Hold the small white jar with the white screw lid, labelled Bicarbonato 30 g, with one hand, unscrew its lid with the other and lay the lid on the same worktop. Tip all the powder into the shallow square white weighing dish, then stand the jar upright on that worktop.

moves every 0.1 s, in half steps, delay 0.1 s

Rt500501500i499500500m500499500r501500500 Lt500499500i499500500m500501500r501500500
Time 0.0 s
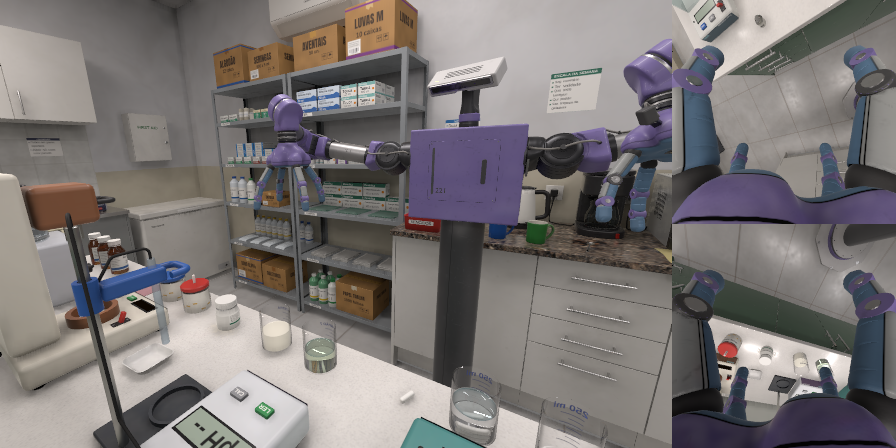C513 R464536491500600500550500414196t500390679i609500679m500609679r391500679 L648527378493591460403504525196t500610679i610500679m500390679r390500679

R502500495497498499500t500512500i488500500m500488500r512500500 L496500497502500504500t500488500i488500500m500512500r512500500
R502500486495494498500 L491498495503498507500i488500500m500512500r512500500
R506500471487490495500t500510499i490500499m500490499r510500499 L484498490507496514500t500490500i489500500m500511500r511500500
R512500455479484492500t500506499i490500499m500490499r510500499 L474496483510496522500t500494500i489500500m500511500r511500500
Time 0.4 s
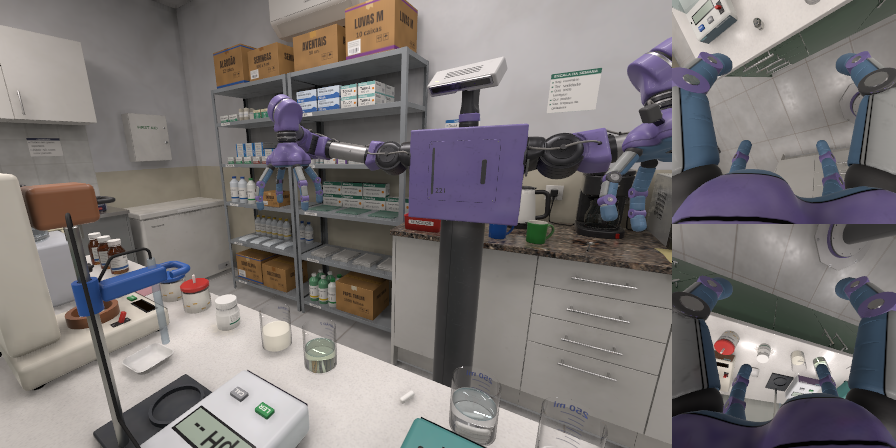C513 R465536489501600497553497415177t500402679i598500679m500598679r402500679 L647527378490592462403500524177t500598679i598500679m500402679r402500679

R518498436471480490500t500505500i489500500m500489500r511500500 L463496478515494531500t500495500i489500500m500511500r511500500
R523492427465480488500t500505500i488500500m500488500r512500500 L455494475517494536500t500495500i489500500m500511500r511500500
R525484424461480488500t500507500i487500500m500487500r513500500 L451492472519492540500t500493500i489500500m500511500r511500500
R527480423461482488500t500508500i488500500m500488500r512500500 L450492471522492541500t500492500i489500500m500511500r511500500
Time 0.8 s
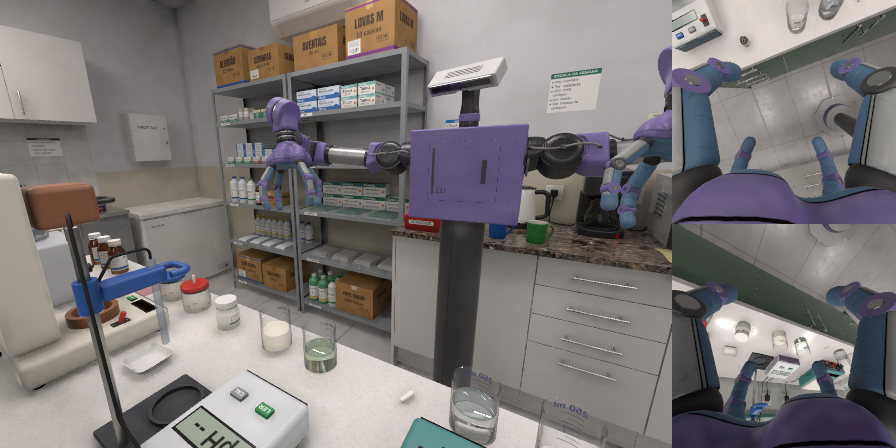C513 R469535476511597476563475426155t500409679i584500679m500584679r416500679 L638526373470591471405475519157t500591679i585500679m500415679r415500679

R525474426464484489500t500509500i488500500m500488500r512500500 L449492471523494540500t500492500i489500500m500511500r511500500
R524470433464488489500t500509500i488500500m500488500r512500500 L446490470526494541500t500491500i489500500m500511500r511500500
R522470439466490490500t500509500i488500500m500488500r512500500 L442490468529494542500t500491500i488500500m500512500r512500500
R521466446468492489500t500509500i488500500m500488500r512500500 L438490468532494544500t500491500i488500500m500512500r512500500
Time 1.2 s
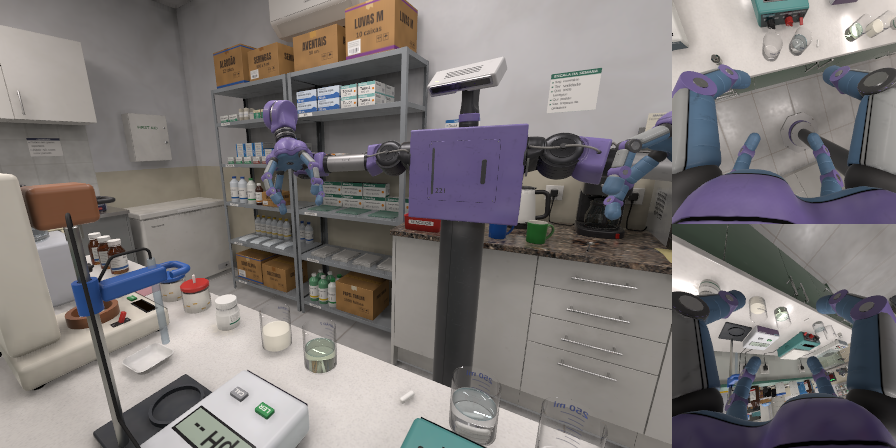C513 R475529461522586454567453443129t500421679i569500679m500569679r431500679 L626524368445582486416446506131t500580679i571500679m500429679r429500679

R521464446468492489500t500509500i488500500m500488500r512500500 L433490468536496547500t500491500i488500500m500512500r512500500
R517462448468494489500t500511500i489500500m500489500r511500500 L429488467540496547500t500489500i488500500m500512500r512500500
R516458450468496489500t500512500i495500500m500495500r505500500 L428490466543498548500t500488500i495500500m500505500r505500500
R516454455467496487500t500512500i496500500m500496500r504500500 L425492469545500547500t500488500i496500500m500504500r504500500
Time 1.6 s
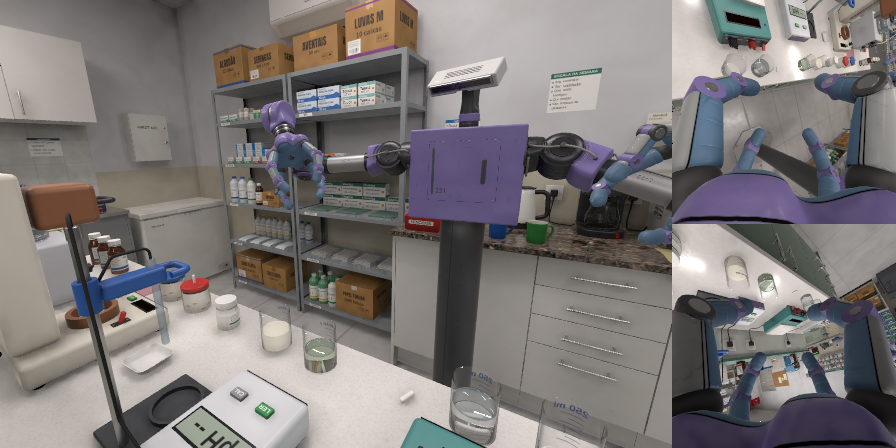C513 R480521449531572438566437459102t500434679i555500679m500555679r445500679 L611521361421561504439422485104t500567679i557500679m500443679r443500679

R514450456467498487500t500512500 L421492469547500546500t500499499i497500499m500503499r503500499
R510448455469500486500t500503499i492500498m500492498r508500498 L415494470551502547500t500494498i486500497m500514497r514500497
R507446459469500486500t500502500i499500500m500499500r501500500 L409496477553506546500t500498499i497500499m500503499r503500499
R506444462467500487500t500505499i494500499m500494499r506500499 L404496480554508543500t500489498i489500497m500511497r511500497
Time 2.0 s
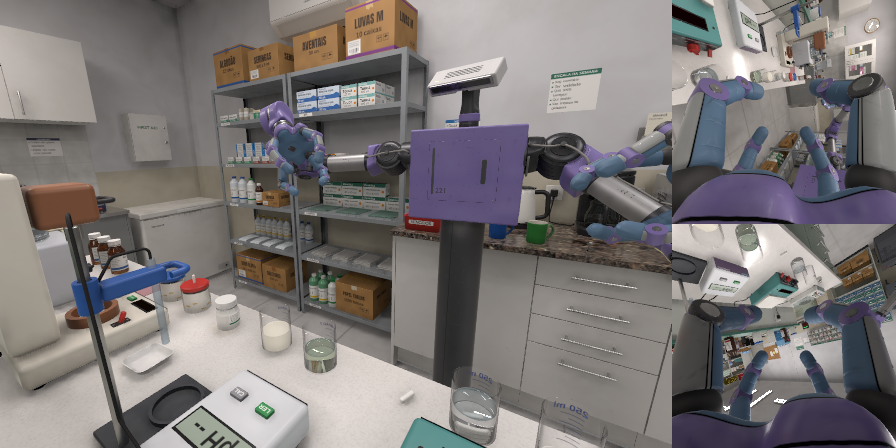C513 R483512441537557426561425473086t500446678i551500678m500551678r449500678 L596518357407531520463416459092t500560678i551500678m500449678r449500678

R505442464469502486500t500502501i503500501m500503501r497500501 L398498487557510539500t500497501i506500501m500494501r494500501
R502438468468504484500t500503499i496500499m500496499r504500499 L392498492558514539500
R495436467467504482500t500499501i504500501m500504501r497500501 L382500499560516538500i508500502m500492502r492500502
R491432471467506482500i503500501r497500501 L376498509562520537500
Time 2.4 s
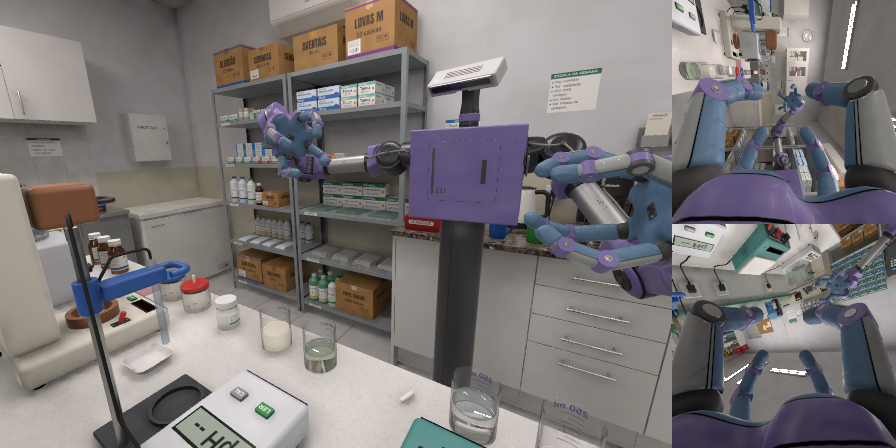C513 R484498434541535416553415490082t500448678i549500678m500549678r451500678 L574516354406492533481432429085t500554678i551500678m500449678r449500678

R490428474466506481500 L371498517560522533500
R483428477466508481500m500501500 L378496523555522527500
R477426480465510479500 L396494528546520522500
R468422484464512475500 L426496522532514516500
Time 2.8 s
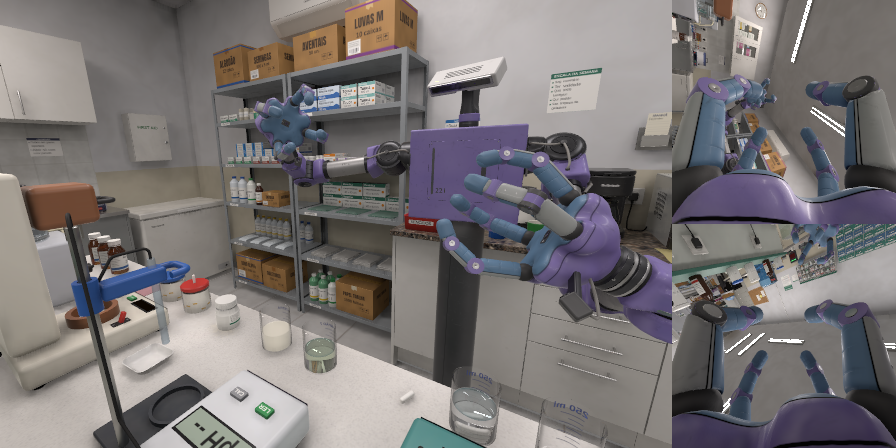C513 R481481428539506408540409511085t500447679i552500679m500552679r448500679 L546514358420451536479467408089t500554679i554500679m500446679r446500679

R460418486462514472500 L454498515520508508500
R447418492463518469500 L480498509508504503500
R438420496464520466500 L495500503
R430430502467522467500
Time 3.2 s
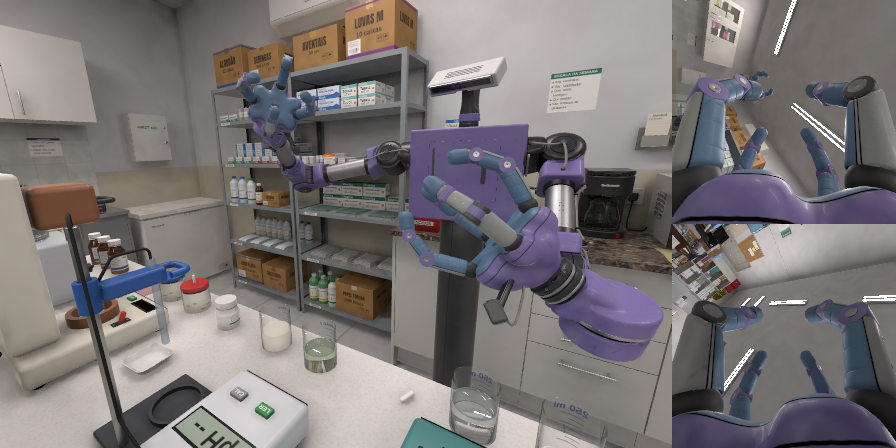C513 R471463426527475407523408532085t500447679i552500679m500552679r448500679 L537513361426442534475478406089t500554679i554500679m500446679r446500679

R429440505468522466500
R426454507473520466500
R423464510476520467500
R422474513480522467500
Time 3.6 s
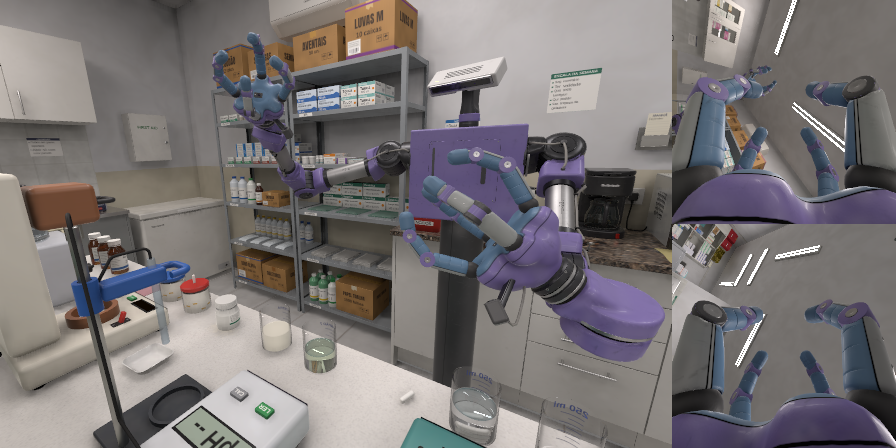C513 R455450427505452412507413548085t500447679i552500679m500552679r448500679 L537513361425442534475478406089t500554679i554500679m500446679r446500679

R422482513482522467500
R420494514484522466500
R416504514485522465500
R410516516487524460500
